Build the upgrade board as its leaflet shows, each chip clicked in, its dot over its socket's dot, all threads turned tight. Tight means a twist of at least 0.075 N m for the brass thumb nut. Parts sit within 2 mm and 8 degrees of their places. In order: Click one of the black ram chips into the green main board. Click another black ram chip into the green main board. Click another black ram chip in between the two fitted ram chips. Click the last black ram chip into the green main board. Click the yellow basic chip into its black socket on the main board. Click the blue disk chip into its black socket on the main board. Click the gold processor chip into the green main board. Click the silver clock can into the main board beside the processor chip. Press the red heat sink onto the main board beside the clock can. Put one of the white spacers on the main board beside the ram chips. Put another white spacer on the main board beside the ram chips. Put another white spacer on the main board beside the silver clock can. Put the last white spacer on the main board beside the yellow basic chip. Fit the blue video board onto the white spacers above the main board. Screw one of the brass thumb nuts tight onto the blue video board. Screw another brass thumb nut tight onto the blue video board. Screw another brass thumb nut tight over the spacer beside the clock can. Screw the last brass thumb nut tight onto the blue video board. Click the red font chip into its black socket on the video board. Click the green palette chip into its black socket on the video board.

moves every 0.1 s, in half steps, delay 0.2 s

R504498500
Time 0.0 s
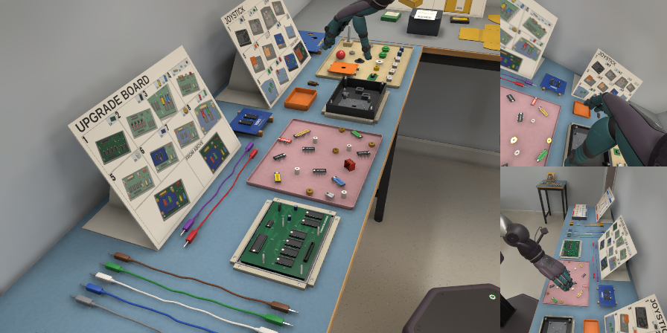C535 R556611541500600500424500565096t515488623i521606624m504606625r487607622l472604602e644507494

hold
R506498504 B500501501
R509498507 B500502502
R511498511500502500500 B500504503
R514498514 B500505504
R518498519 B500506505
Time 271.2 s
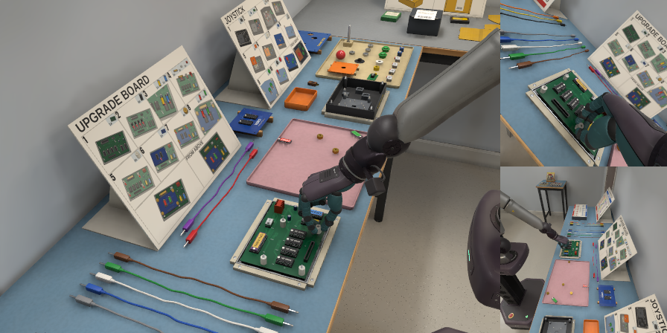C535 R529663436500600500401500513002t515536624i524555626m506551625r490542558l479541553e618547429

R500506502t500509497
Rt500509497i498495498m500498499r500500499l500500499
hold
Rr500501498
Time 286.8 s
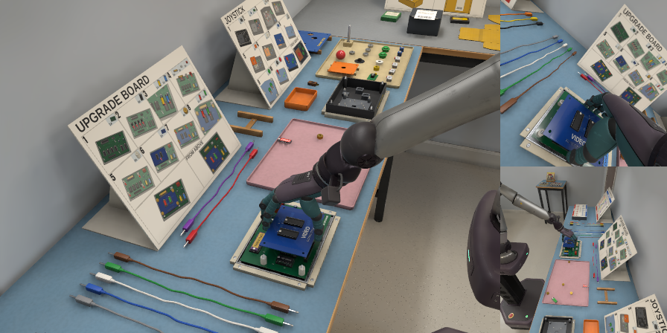C535 R515658425501600500407501537088t515496624i521599625m504599625r488599621l473594607e612554403

hold
R502500502500500502500
hold
hold
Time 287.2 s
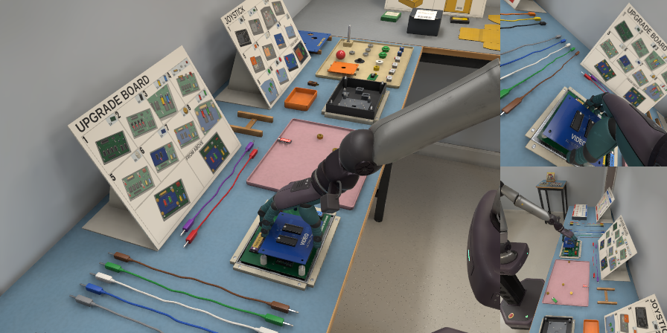C535 R515659425500600499407500536088t515496624i521599625m504599625r488599621l473594607e611554402

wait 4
R502500502
hold
hold
Rt501510501i499493501m501497500r499498500
hold
hold
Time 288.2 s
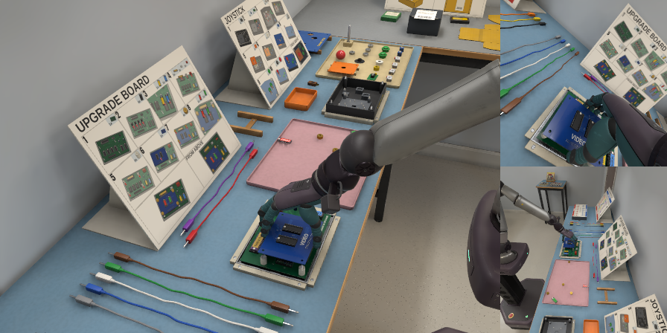C535 R515659425500600500407500536088t515496624i521599625m504599625r487599621l473594607e611554402

R504498502
R504500502502502500500
R506502500
R504504500
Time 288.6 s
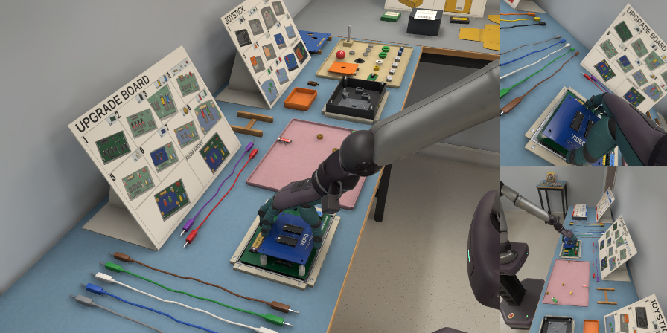C535 R515659425500600500407500537088t516496624i520599625m505599625r487598621l473594607e611554402

R504504500
R502504502t499511501i500494501r501498500
R502504502
R502504500
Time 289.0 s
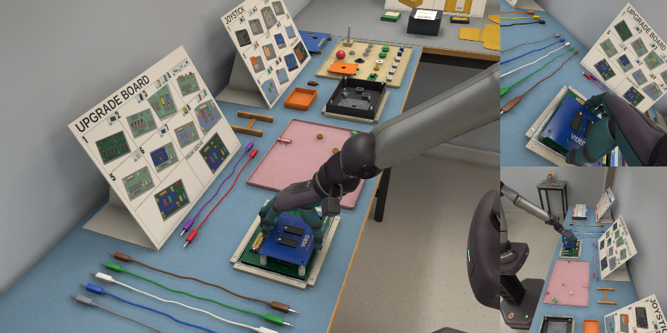C535 R515660425500600500407500537088t516496624i520599625m505599625r487598621l473594607e610555401

hold
R502502500
R502502502
R502504502
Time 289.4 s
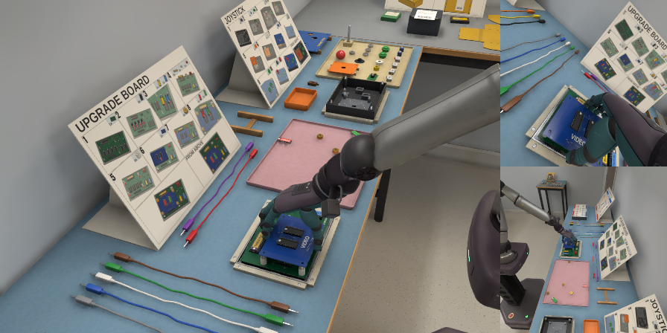C535 R515661425500600500407500537088t516496624i521599625m505599625r487598621l473594607e610555401

hold
R502502502
R502502502
hold
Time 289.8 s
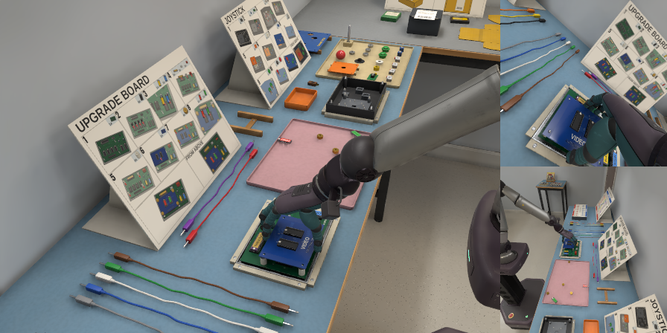C535 R515662425500600501407500537088t516496624i521599625m505599625r487598621l473594607e609555400

R502502500
R502502500
Rt499505501i500497501m500499500r500499500
Rt500499500i500499500m500499500r500499500
Rt500498500i500502500m500502500r500502500l500502499
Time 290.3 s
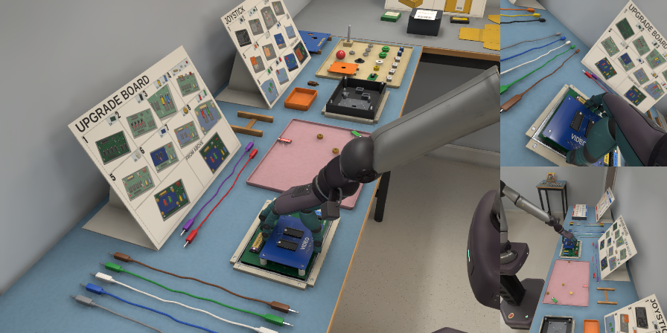C535 R515662425500600501407500537089t515495624i521599625m505599625r487599621l473594607e609555400

Rt500496500i500504500m500504500r500504500l500504498
Rt500492499i500507499m500508500r500505500l500510495
Rt500494499m500506500r500506500
Rt500497500i500501500m500502500r500503501
Rt500501500l500501499
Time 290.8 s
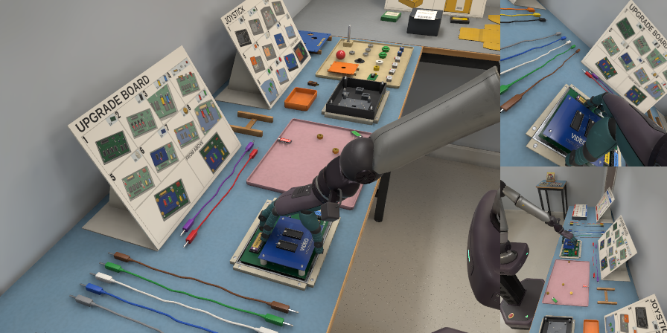C535 R515662425500600501407500537096t515489623i521605624m504605625r487603621l472601604e609555400

R502496502
R502492502l500499500
R502488502l500499501
R502484502l500498502
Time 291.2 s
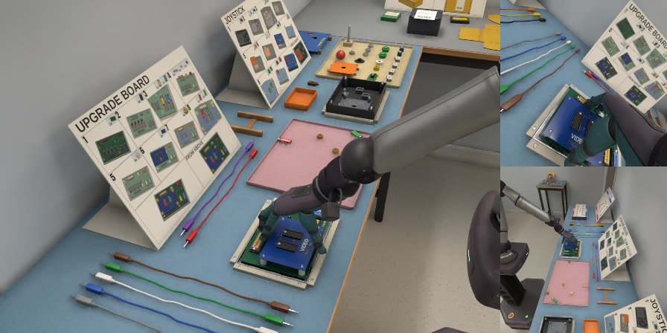C535 R515662425500600500407500537096t515489623i521605624m504606625r487606622l472604602e609555400

R502484502l500499501
R502486502l499500500
R502490500
hold
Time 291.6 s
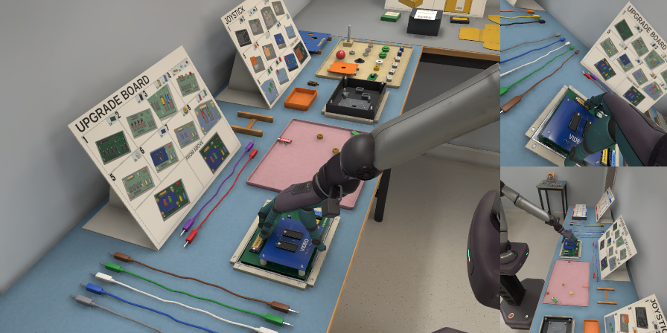C535 R515660425500600500407500537096t515489623i521605624m504606625r487606622l472603603e611555401

Rl500502499
R502496502
hold
hold
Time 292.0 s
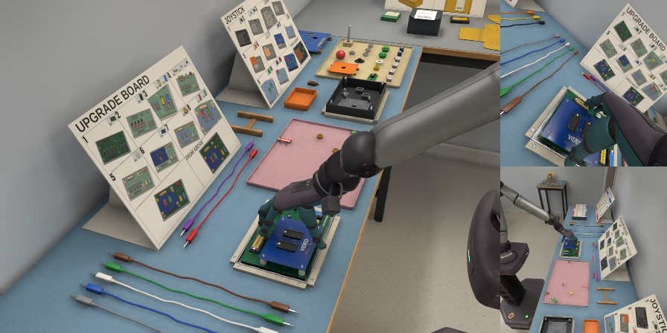C535 R515659425500600500407500537096t515489623i521605624m504606625r487606622l472603603e611555401

hold
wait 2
R500500502498500500500t500508501i500493501m500494500r500495500l500496502
Rt500514501i500485501m500488500r500489500l500491505
Rm500488500r500489500
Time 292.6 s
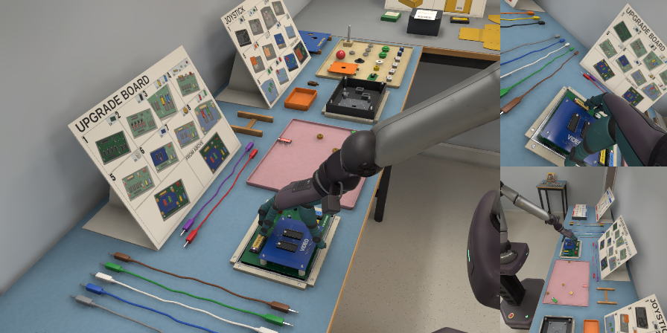C535 R515659425500600500407500537096t515490623i521603625m504605625r487605622l472603603e611555401

Rt500509501i501489500m499488500r500489500l501494503
Ri500496500m499494500r500490500l501492503
Rt499502498i500496500m500495500r500496500
Rt500497499i500499500m500499500r500496500
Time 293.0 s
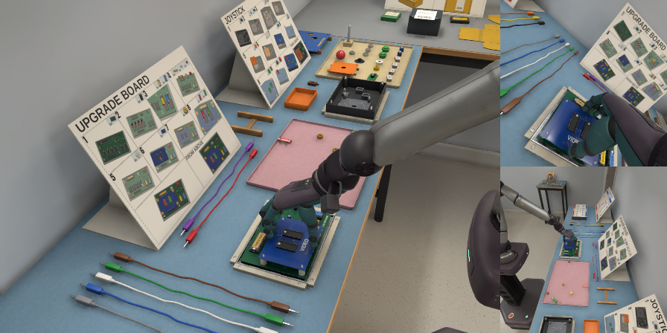C535 R515659425500600500407500537070t515504625i521588626m504590625r487589622l473591608e611554402

Rt500502500i500496500m500497500
Rt500504500i500499500m500497500l500499500
Rt500504500i500499500m500499500
Rt500503500m500498500
Rt500503500i500498500
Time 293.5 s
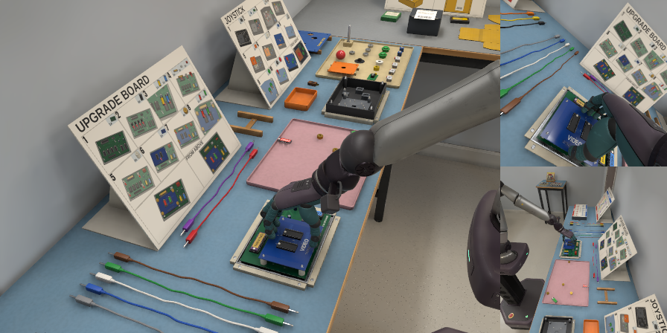C535 R515659425500600500407500537064t515506625i521585626m504586625r487587622l473588609e611554402

Rt500499500i500501500m501500500
R502506502t500501500i500501500m500499500
R502516502t500499500i500501500
R502518502
R502516502
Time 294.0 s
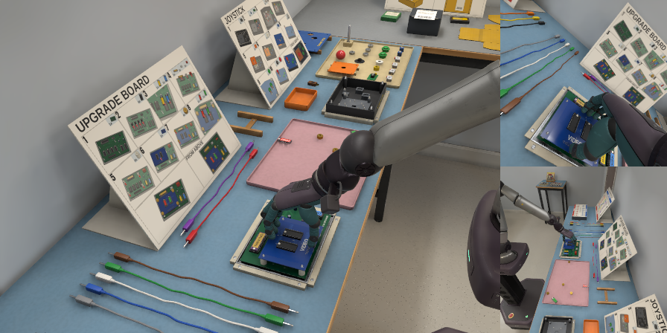C535 R515660425500600500407500537062t515508625i521585626m504585625r487586622l473588609e610555402

R504518500500500498500t500501500m500501501
R504522500
R504526500m500502501
R504530500
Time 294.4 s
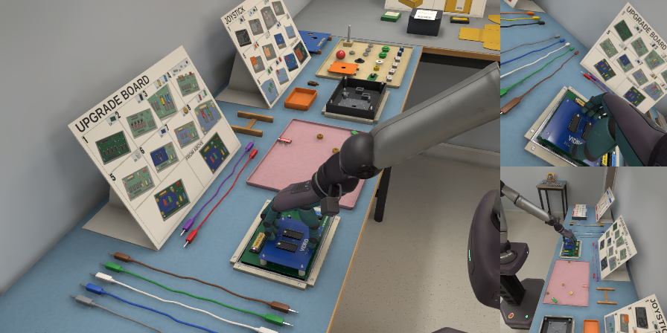C535 R514660425499600500407499537062t515507624i521584625m504584625r487586622l473588609e609555402

R506532500t500502500i501502500m500503501
R506534500t500503500
R506534500m500504501
Ri501503500
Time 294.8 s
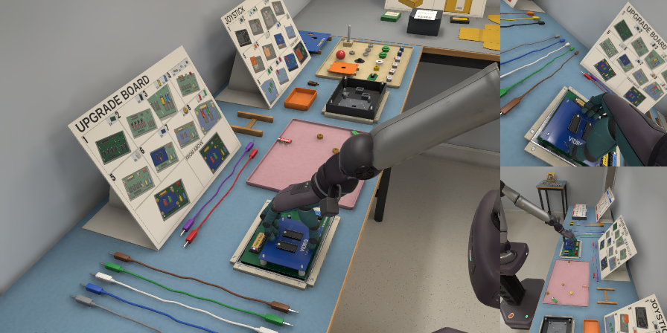C535 R514661425499600499407499537062t515507624i521584625m504584624r487586622l473588609e609555401

Rt501504500m501504501
Rt501504501m501505502
hold
Rt501505501i501503501
R506526500m500506502
R506510500i501504501
R504496500t501505500m500506502
R502482500
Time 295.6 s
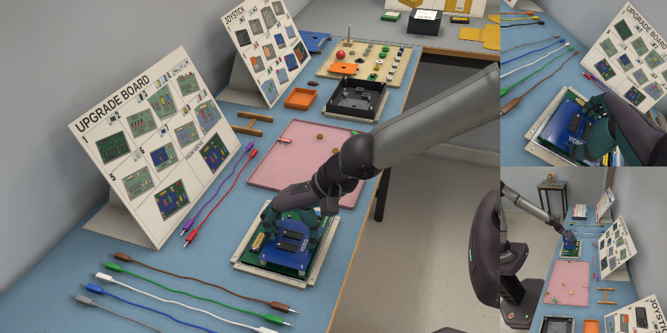C535 R515661425499600500407500537062t515508624i521586626m504585625r487586622l473588609e609555401

R502476502
R502474504t499498500i500499499m500501500
R502480502t499497500i499498499m500497499
R502490502i499498500m500496499
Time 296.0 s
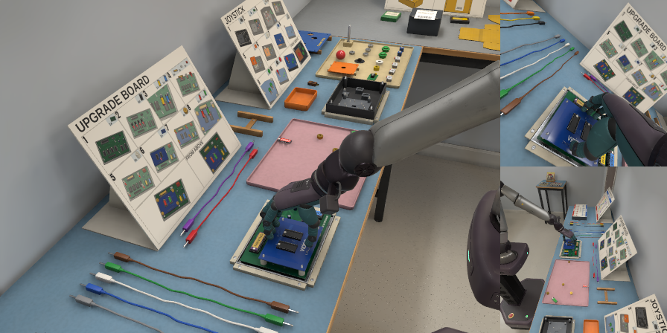C535 R515658425500600500407500537062t515511624i522587626m504589626r487586622l473588609e611554402

hold
Rt500499500i500499500
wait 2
Rt500499500i500501500m500499499
Rt500495501i499506501m500488496r500493499l500499500
Rt500489501i496510501m501467479r501472489l502482500
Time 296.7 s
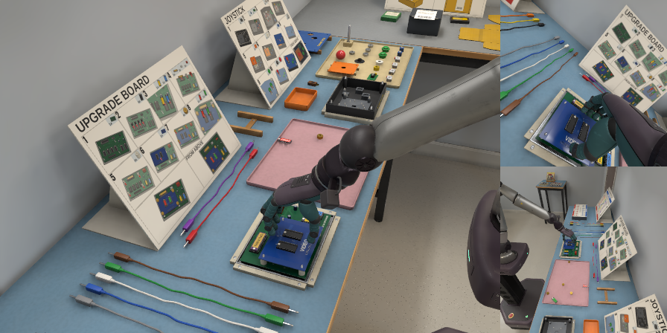C535 R515657425501600500407501537062t515509624i521585625m504585625r487586622l473588609e612554402

Rt501487500i495516499m502461461r502456465l505459487
Rt500485498i495514497m502472456r502463450l507453463
Rt500489498i498510498m501489470r502482457l504471453
Ri499504499r501497477l501490466
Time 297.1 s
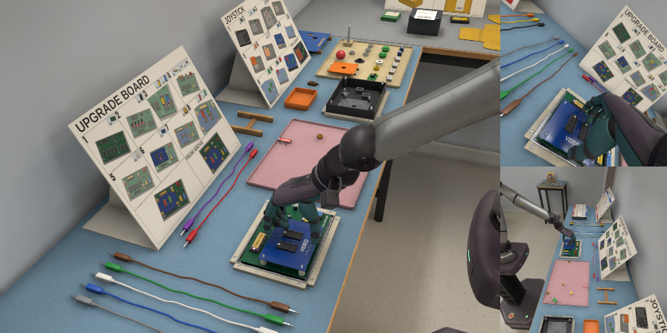C535 R515657425501600500407501537063t515495625i516601625m506546589r489543590l477547597e612554402

Rm500500495l500501486
Rm500500498r500500498
Rt500502501i500498501r500500499l501501496
R502494504t500511501i500489501
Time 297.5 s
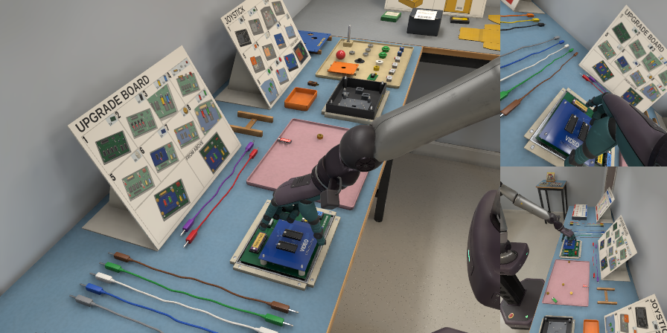C535 R515657425501600500407501537072t515488623i515606624m506544575r490540567l479538563e612554402

R505488510i500489501
R510482527t500513501i500487499
R517482549i499487489
R525484577i500485483
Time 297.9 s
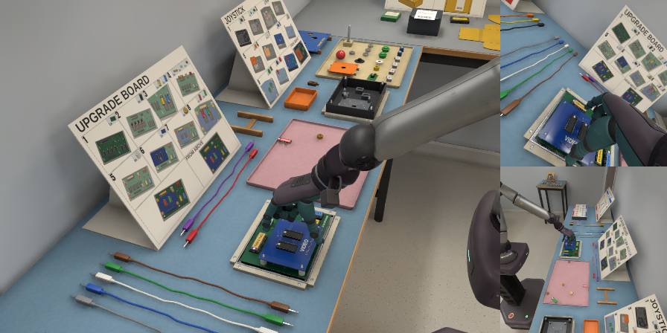C535 R515656427500600500407500537055t515499625i515593625m506544574r490540566l479539560e613553403

R530490598t500501498i501489485
R535496614t500504494i501491492
R538500624t500509487i501490498
R540508626t501511483i501494499
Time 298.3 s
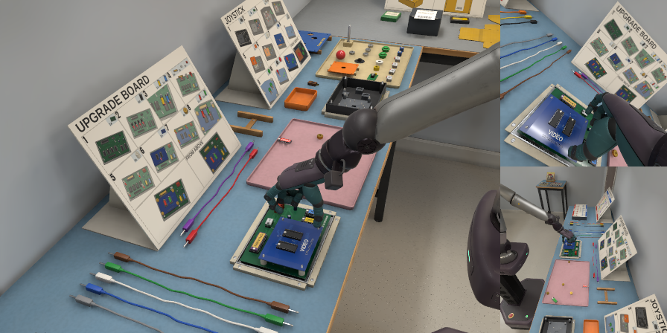C535 R518654438501600500407501537042t515504625i516577609m506544574r490540566l479539559e615550413

R538514624t501510486i501495499
R537524616t501509493i501496500
R533534608t501510497i500497500
R530542590500502500500t500502499i500499500
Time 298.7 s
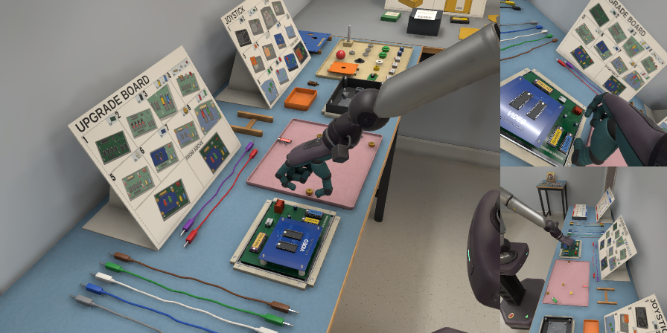C535 R524655458501600499407501537025t516517608i517569607m506544574r490540566l479539559e614548425

R522550567t500502499i500497499m500500498r500500498l500500499
R514548539t500501500i500499500m500499500r500500499l499500500
R509538519t501503500m500500501r500500501l500500501
R504522508t501504500m500500501r500500501l500500501
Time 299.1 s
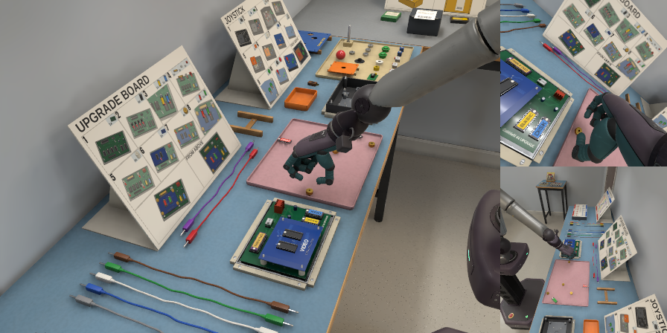C535 R528662471501600499407501538018t517522606i517566607m506544573r490540565l479539559e610549434

Rt500501500i500499500l501500500
R502504502t500502500i500501500
hold
Ri500501500
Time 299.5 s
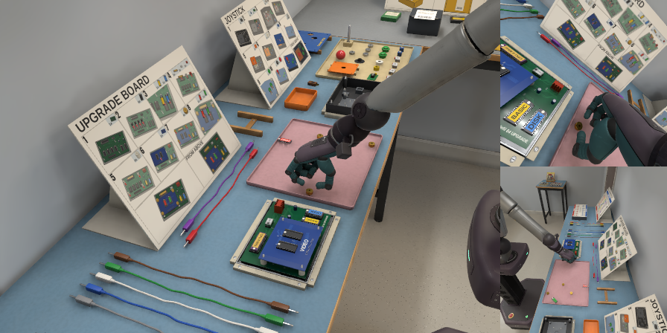C535 R529666473501600499407501538014t517526606i517566608m506543574r490540566l479539560e608550437

Rt500501500
R502498500
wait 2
R502502500500500502500
R502508500
R504512500
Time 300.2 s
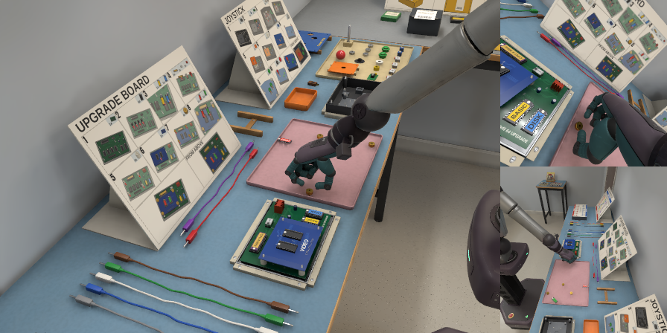C535 R529667473501600500407501538013t517527606i517567608m506543574r490540566l479539560e608550438

R504514500
R502514500502500502500
R502516500
R502514500
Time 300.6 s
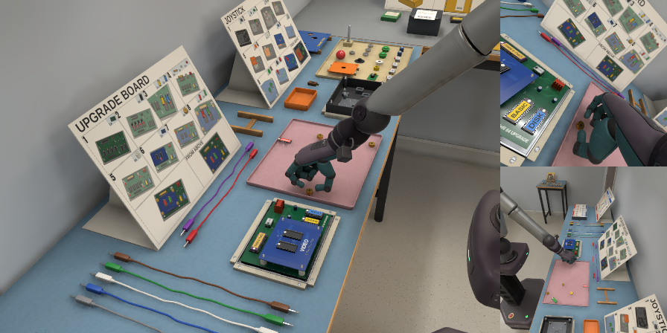C535 R529668473500600500407500538013t517527606i517567608m506543574r490540566l479539560e608550440

hold
R502504500
hold
hold
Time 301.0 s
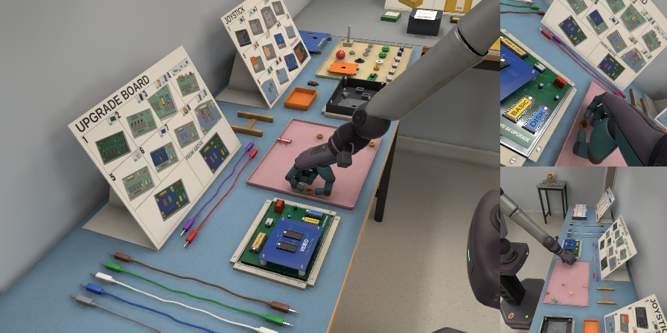C535 R529671473499600501407499538013t517527606i517567608m506543574r490540566l479539560e607551443

hold
Rt500505500i500495500
hold
hold
Ri500495500
